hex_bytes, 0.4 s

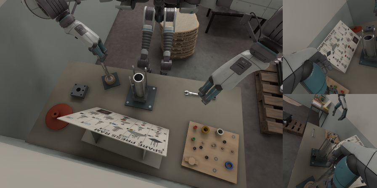R -241 548 484, 3 100 -2, 77 -4 -63, 33, tips 22 31 153, 33 85 154, 9 85 154. L 226 485 242, 0 100 0, 81 0 59, 56, tips 21 -20 153, 34 -97 155, 9 -97 154. Base. Camera 789, -5 90 44, 100 6 0

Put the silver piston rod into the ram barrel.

800800800800800800D0880281E8008007C78007FF7C4800800800800800800800874800800800800800800800800800800800800
